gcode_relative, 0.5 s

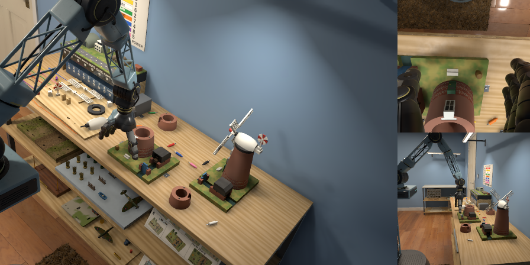R 629 15 90, -1 4 -100, 3 100 4, 152, tips 0 -91 176, 30 91 178, 0 90 178, -30 91 178. Base. Camera -250 -865 1106, 70 41 -58, 60 -78 18

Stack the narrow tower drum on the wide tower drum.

G91 G1 X17.9 Y1.8 Z34.3 A-0.2 B-1.3 C-1.1 S130.4
M100 (thumb) 0.0 14.7 0.3
M100 (index) 0.0 -16.1 0.4
M100 (middle) 0.0 -17.0 0.6
M100 (ring) 0.0 -15.6 0.3
